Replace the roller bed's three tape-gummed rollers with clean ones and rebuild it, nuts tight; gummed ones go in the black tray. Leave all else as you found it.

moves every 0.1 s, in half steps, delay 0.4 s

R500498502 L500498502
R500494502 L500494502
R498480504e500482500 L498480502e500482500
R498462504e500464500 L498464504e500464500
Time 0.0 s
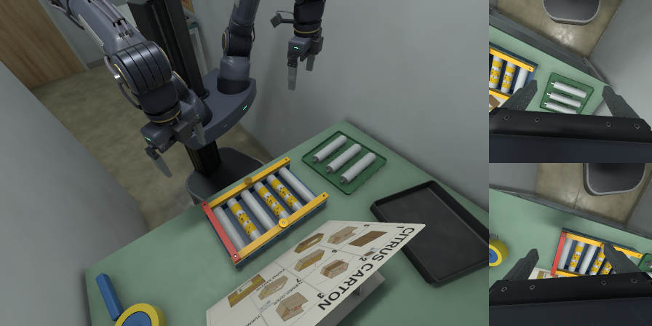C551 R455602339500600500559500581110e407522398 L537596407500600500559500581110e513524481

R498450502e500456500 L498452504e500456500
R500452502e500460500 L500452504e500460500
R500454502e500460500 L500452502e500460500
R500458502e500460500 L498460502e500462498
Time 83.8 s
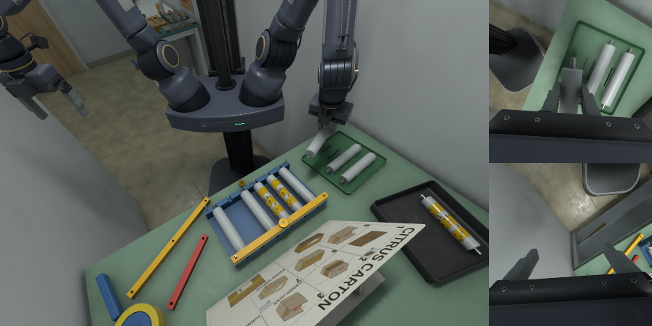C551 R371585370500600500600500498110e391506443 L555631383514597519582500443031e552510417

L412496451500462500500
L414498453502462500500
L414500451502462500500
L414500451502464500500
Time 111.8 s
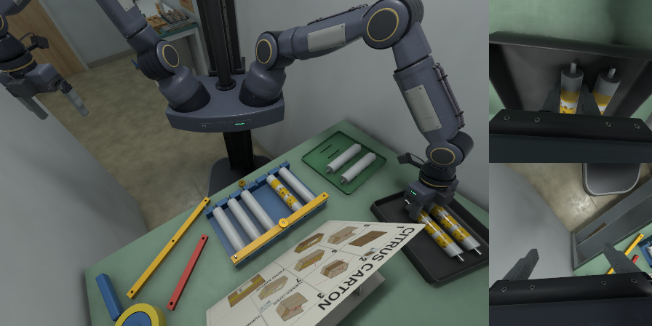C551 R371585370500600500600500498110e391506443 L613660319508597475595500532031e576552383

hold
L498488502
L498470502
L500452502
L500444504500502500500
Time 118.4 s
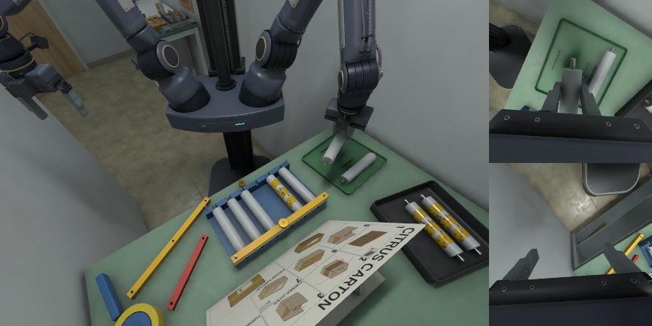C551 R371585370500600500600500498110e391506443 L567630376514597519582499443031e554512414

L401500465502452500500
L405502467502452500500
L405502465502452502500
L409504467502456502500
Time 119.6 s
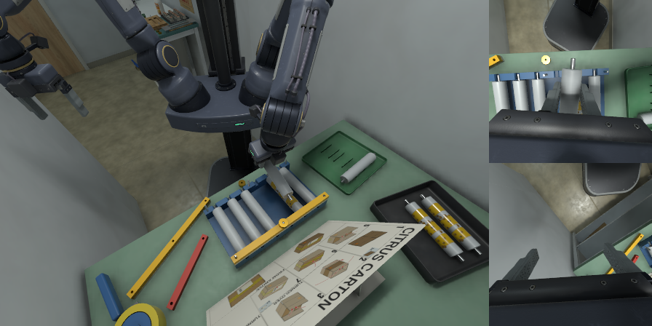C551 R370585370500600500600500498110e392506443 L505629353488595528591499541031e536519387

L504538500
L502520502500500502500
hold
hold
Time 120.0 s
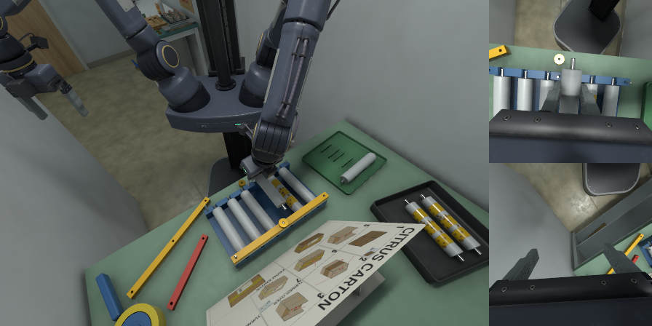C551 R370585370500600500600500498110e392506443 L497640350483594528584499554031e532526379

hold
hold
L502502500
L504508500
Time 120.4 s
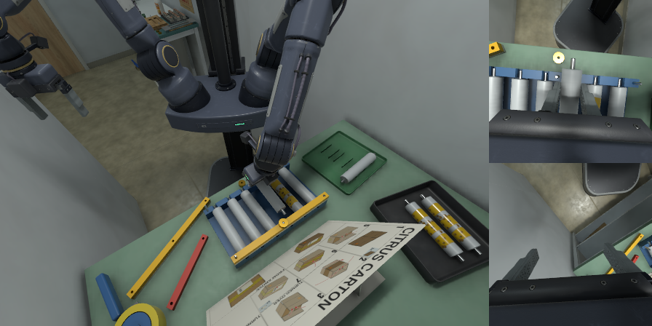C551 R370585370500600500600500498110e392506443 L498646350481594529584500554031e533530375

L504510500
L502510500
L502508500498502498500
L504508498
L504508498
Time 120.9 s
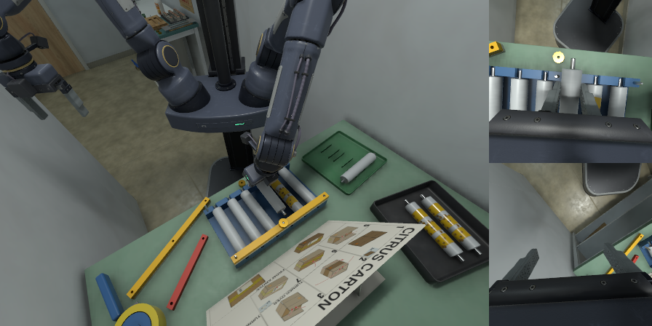C551 R370585370500600500600500498110e392506443 L498646349481594529584500554031e533530375

L504510498
L502510498
L504506496
L506502494e510508494
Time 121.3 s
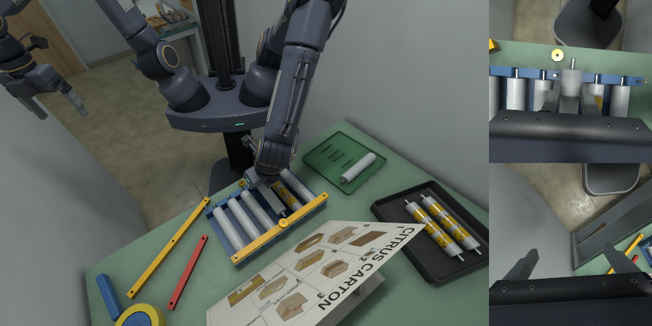C551 R370585370500600500600500498110e392506443 L498649349482594529585500553031e532531373

L506500494
L508500492
L508500492
L508500492
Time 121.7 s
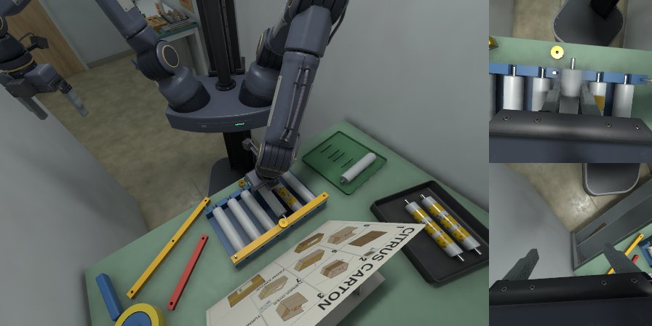C551 R370585370500600500600500498110e392506443 L499651348482594529585500553031e532533372

L506500492
L506500492
L506500496
L504502498498500498500
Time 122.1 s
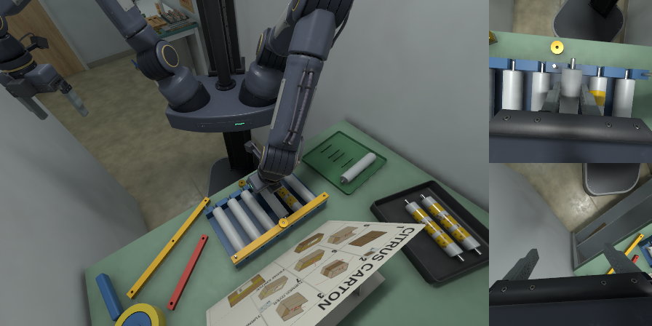C551 R370585370500600500600500498110e391506443 L500652346482594529585500553031e534535371

L500504500494500496500
L500508502492500496500
L500508502492500496500
L502510502492500494500
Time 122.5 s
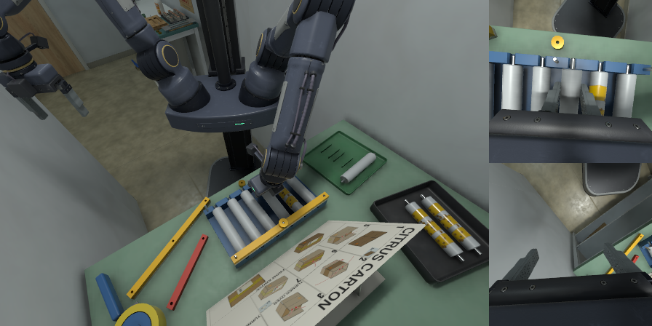C551 R370585370500600500600500498110e391506443 L501652344482594529585500553031e534535370

L502510500490500494500
L500510502492500494500
L500508502492500494500
L502506500494500496500
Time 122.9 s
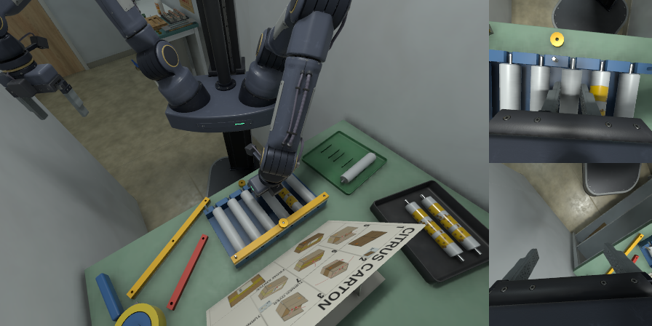C551 R370585370500600500600500498110e392506443 L501654344485596525585500553031e532535371

hold
hold
L500498502500500500510
L500500502500500500508
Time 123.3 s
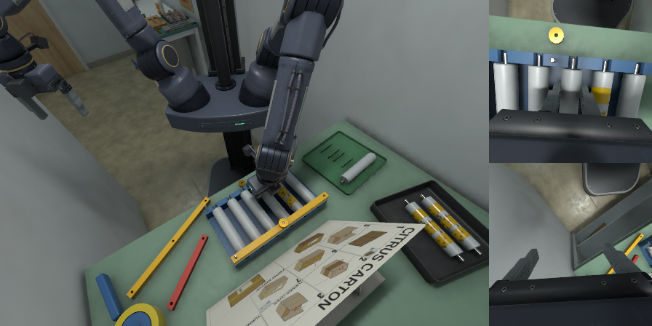C551 R370585370500600500600500498110e391506443 L501657344489598518585499553031e529534371

hold
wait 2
L502486502
L502466504
L500450502
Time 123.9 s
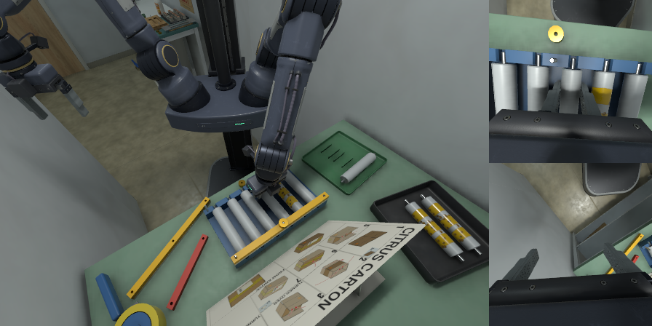C551 R370585370500600500600500498110e391506443 L501657344490598518585499553036e528534371

L500444502
L502446504496500498500
L508450506494500496500
L516464509486500490500
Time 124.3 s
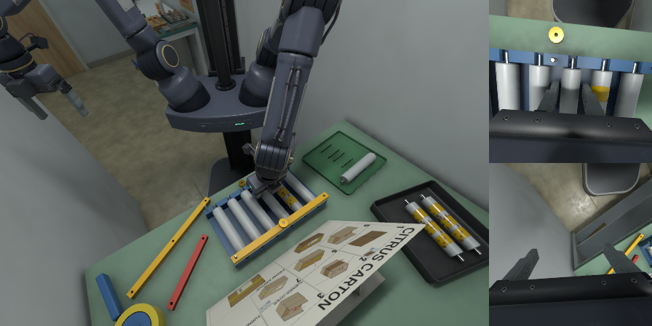C551 R370585370500600500600500498110e391506443 L502655344490598518585499553039e529532373

L524480515476500485500
L529492519471500483500
L533498519469500481500
L533502517469500481500
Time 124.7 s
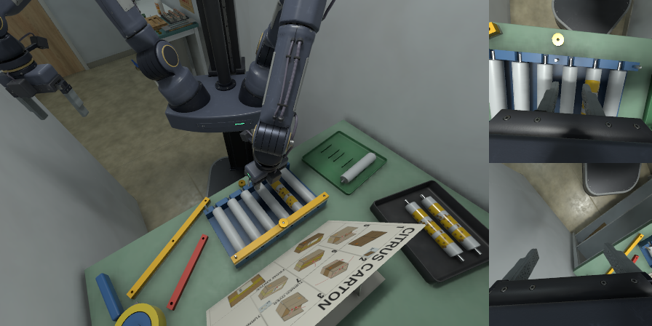C551 R370585370500600500600500498110e391506443 L502642344491598515585500553039e530524380

L529506517471500483500
L520514513478500487500
L510524508488500492500
L506522504
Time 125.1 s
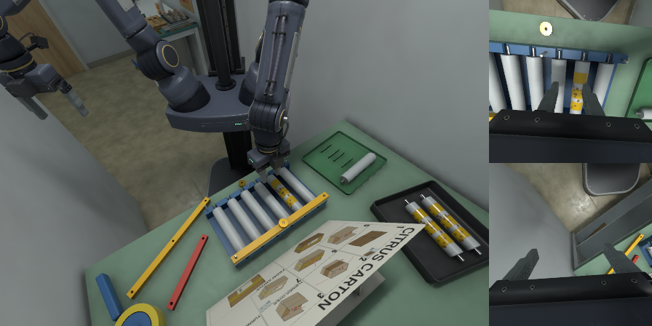C551 R370585370500600500600500498110e391506443 L508640348504600494585500553039e523515390

L504510504
hold
hold
L500502500
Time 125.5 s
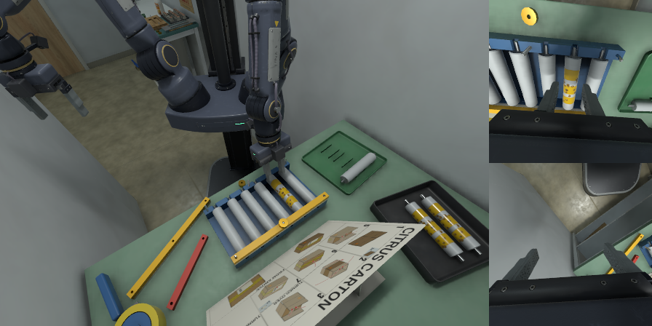C551 R370585370500600500600500498110e391506443 L512642350513597479585500553039e508514393

L500520500
L500538502
L502544502
L502542502
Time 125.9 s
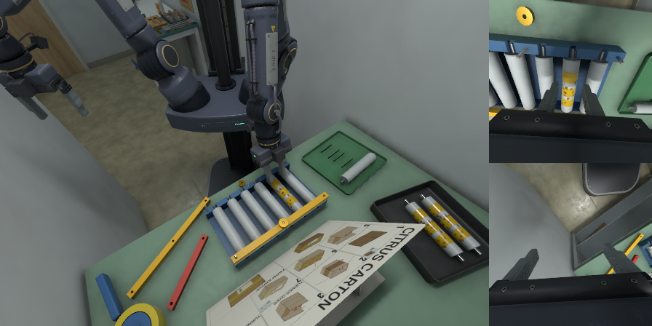C551 R370585370500600500600500498110e391506443 L513645351514597478584500553039e507515392

L500532502
L500524502
L502512502
L502502502
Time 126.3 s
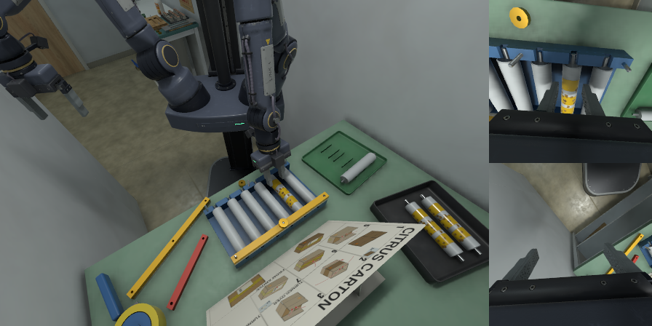C551 R370585370500600500600500498110e391506443 L513652350514597478585500553039e501520387

hold
hold
L502500502500500500461
hold
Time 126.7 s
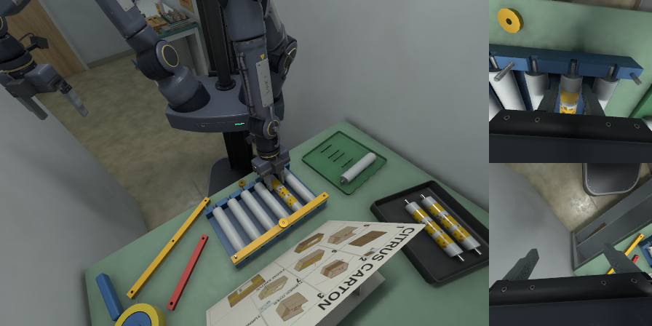C551 R370585370500600500600500498110e391506443 L513657350514597478584500554039e497525383

hold
hold
hold
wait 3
L500496502
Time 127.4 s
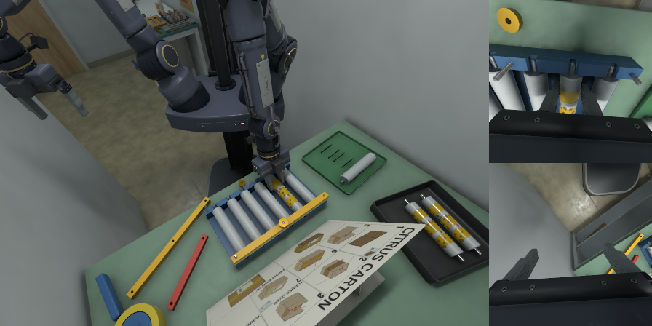C551 R370585370500600500600500498110e391506443 L513657351514597478584500554031e496525383

L500490502504500504500
L500486502508500506500
L502484502510502508500
L502482502510502508500
L502482500510500506500e574492500
L500488500508500504500
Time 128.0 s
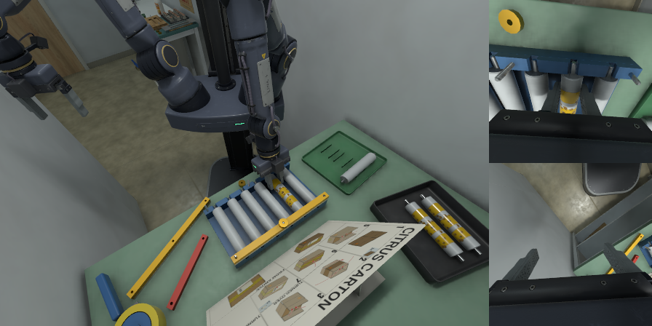C551 R370585370500600500600500498110e391506443 L513657351513597480584500554031e500524383

L500492502504500504500
L498494506
L494496510
L492496512
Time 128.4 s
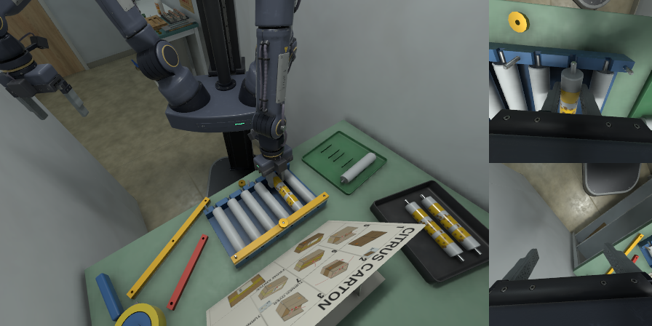C551 R370585370500600500600500498110e391506443 L513653351508599488585500553031e516521382

L492496516
L492494516
L492494514
L494484512
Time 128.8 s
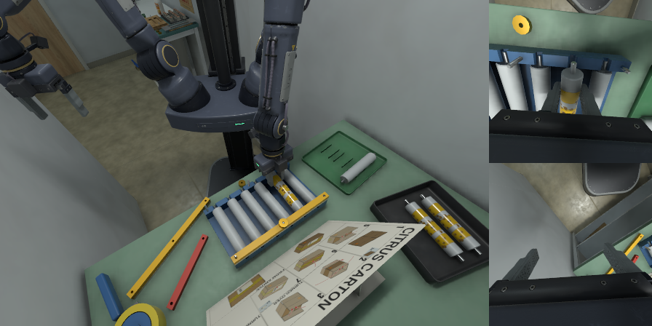C551 R370585370500600500600500498110e391506443 L512652351506599490585500553031e519521383

L498464510498500498500
L500446506496500498500
L498436504496500498500
L500432504496500496500
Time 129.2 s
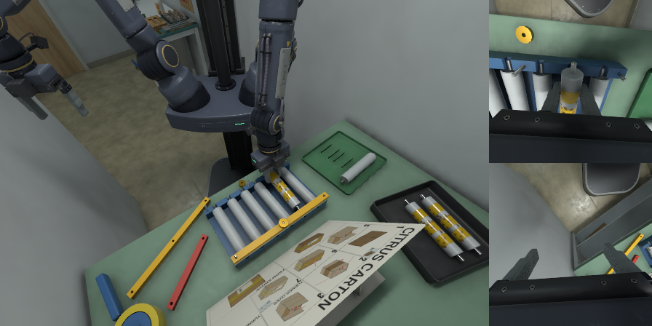C551 R370585370500600500600500498110e391506443 L510651354506599490585500553031e517519384

L502430502
L506432500
L516432494500502500500
L530434487
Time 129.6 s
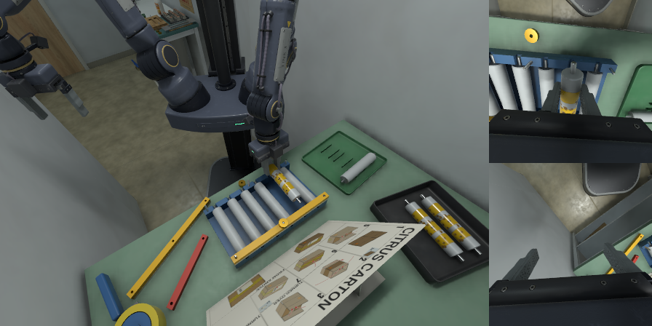C551 R370585370500600500600500498110e391506443 L510643356507599488585501553031e520513394

L543440483498502500500
L555448476498504498500
L565456470498506498500
L573466468498506498500
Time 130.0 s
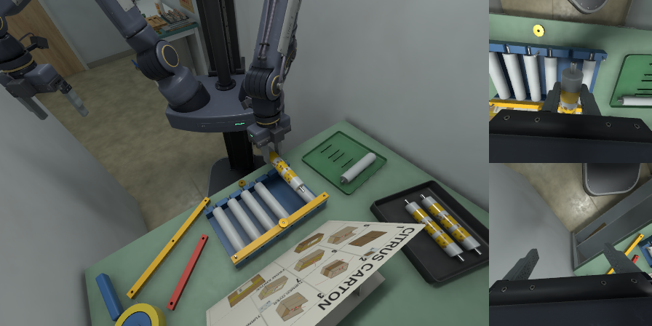C551 R370585370500600500600500498110e391506443 L511626355508599486585500553031e529507407

L581472465496506498500
L587478461496506498500
L587484461498506496500
L591490459496506496500
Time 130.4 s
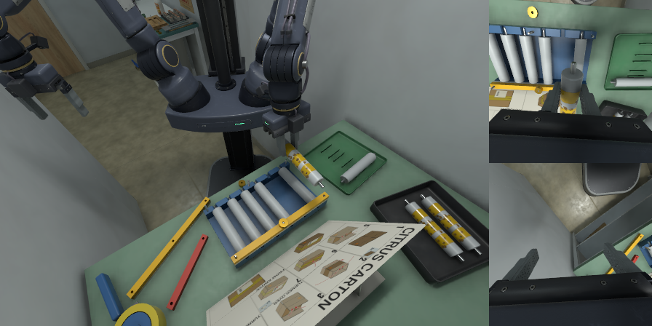C551 R370585370500600500600500498110e391506443 L522614350508599485587500550031e538506415

L595494457496508498500
L597496459496508498500
L593500459496506498500
L591508459496506498500
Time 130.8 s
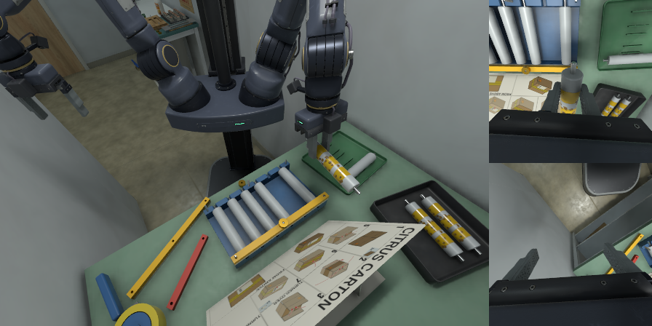C551 R371585370500600500600500498110e391506443 L541610341509598483589500546031e542507415

L589514461496506498500
L585520461496506498500
L579528464496506498500
L571536468496506498500
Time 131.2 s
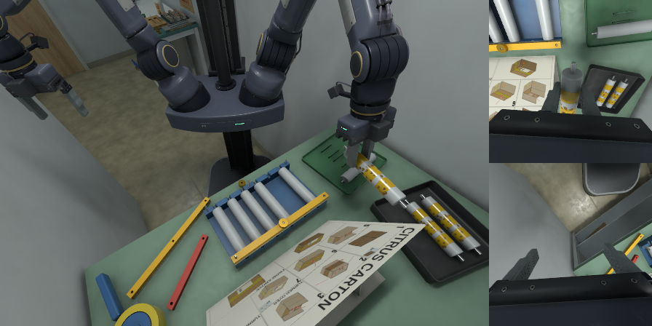C551 R371585370500600500600500498110e391506443 L559609333509598481591500541031e546510409

L563544472496506498500
L555552476496504498500
L547560481
L538564485498502498500
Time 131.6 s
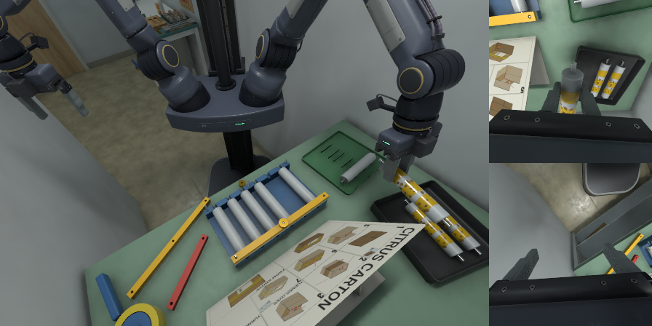C551 R371585370500600500600500498110e391506443 L581615323508597478593500536031e552517399

L526564487498504498500
L520564491
L514562496
L508560500
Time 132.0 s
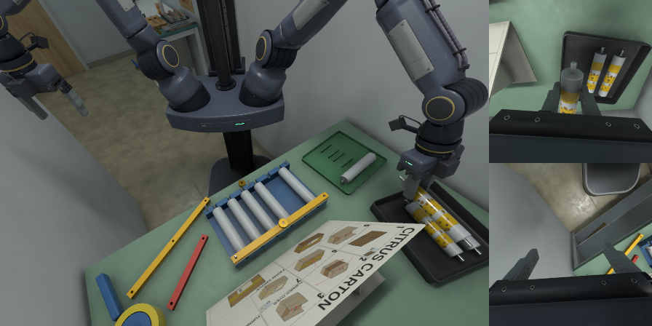C551 R371585370500600500600500498110e391506443 L594627317508597476594500533031e559527390

L502546500498500500500
L500528500
L500512502
hold
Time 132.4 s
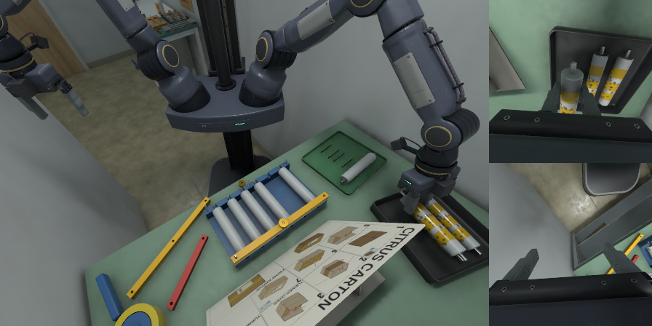C551 R371585370500600500600500498110e391506443 L598641315508597476595500532031e564537384

hold
L498496502
hold
L498496502
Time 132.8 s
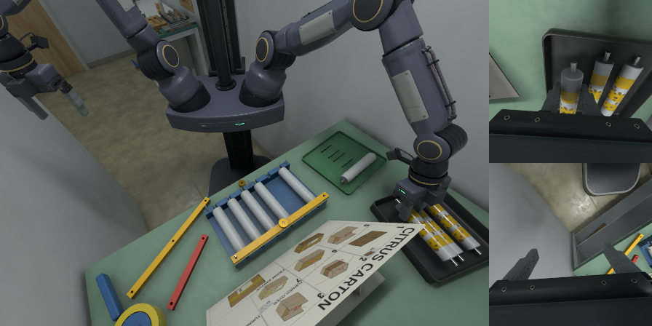C551 R371585370500600500600500498110e392506443 L599649314508597475595500532031e566541381

L498494502
hold
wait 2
L504514502
L506530502500502500500
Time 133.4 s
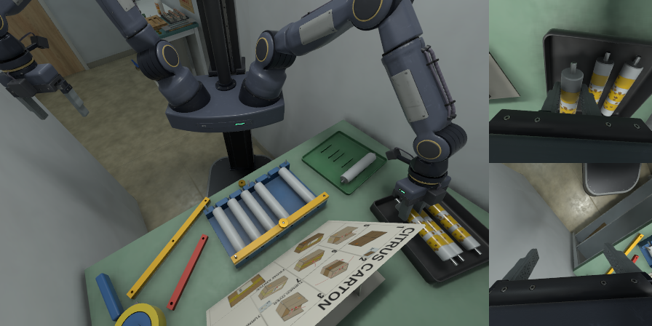C551 R371585370500600500600500498110e392506443 L599648314508597475595500532031e565541381

L506538502
L504536502498502500500
L502530502
L500520502
L498512502
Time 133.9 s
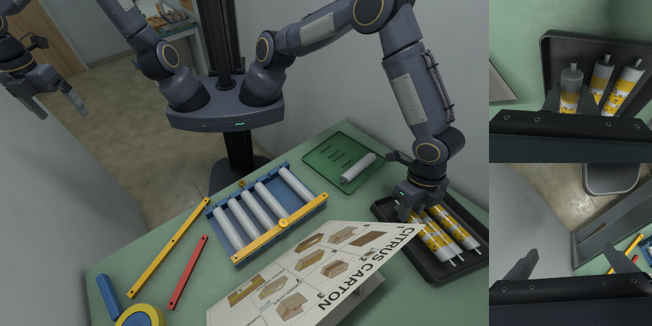C551 R371585370500600500600500498110e391506443 L599652314508597475595500531031e567543380

L498512502
hold
hold
L500498502
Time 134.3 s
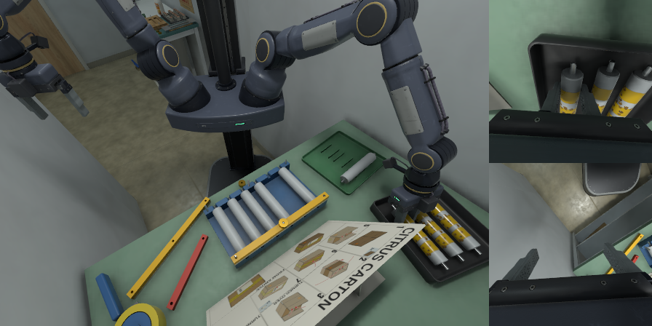C551 R371585370500600500600500498110e392506443 L600658314508596475595500530031e568548379

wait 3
L500500502
hold
hold
L500500502500500500513
hold
hold
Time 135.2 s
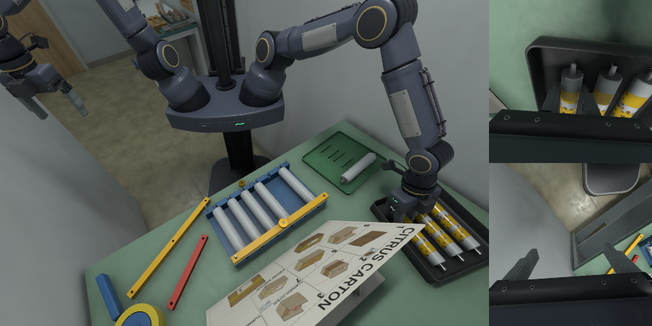C551 R371585370500600500600500498110e392506443 L600661314508596475595500530031e569549378

hold
hold
hold
L500488502
L500470502
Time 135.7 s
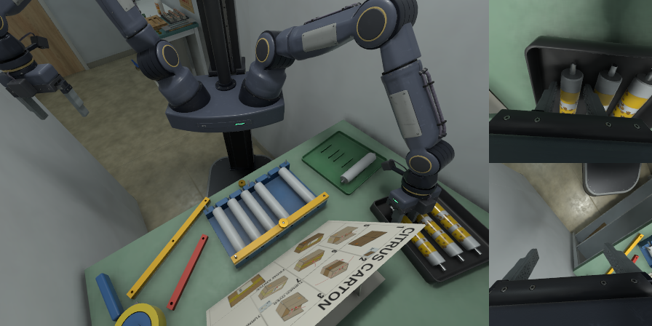C551 R371585370500600500600500498110e391506443 L600661315507597475595500530044e569549378

L500456502
L498448502
L496446512502506500500
L495450530506518502500
L492460550512532502500
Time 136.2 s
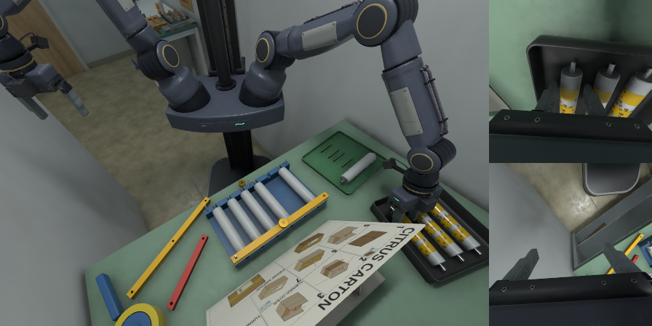C551 R371585370500600500600500498110e391506443 L600658315508597475595500530044e568547379

L490468570516542502500
L489480584520552501500
L487488592522556499500
L489494598524560497500
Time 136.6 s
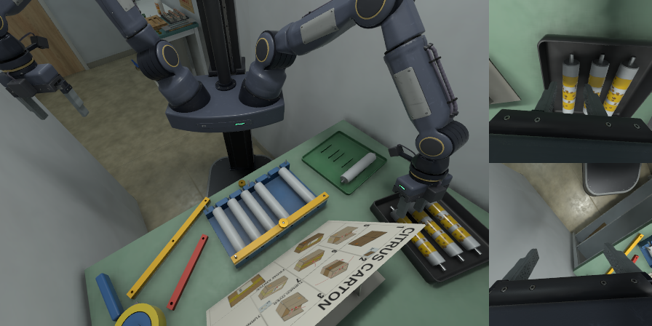C551 R371585370500600500600500498110e391506443 L599647317506597476597500524044e568540384

L489496604524562493500
L491500604524562491500
L493504600522560489500
L493510592520556487500
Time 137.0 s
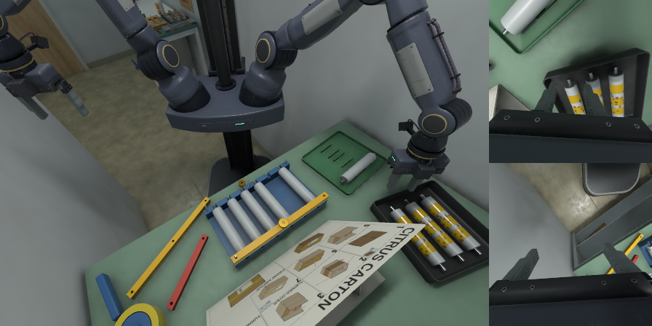C551 R371585370500600500600500498110e391506443 L597643335499599489599499487044e569533393

L494514580516552488500
L496518562512540490500
L497524540508524492500
L499520522504512496500
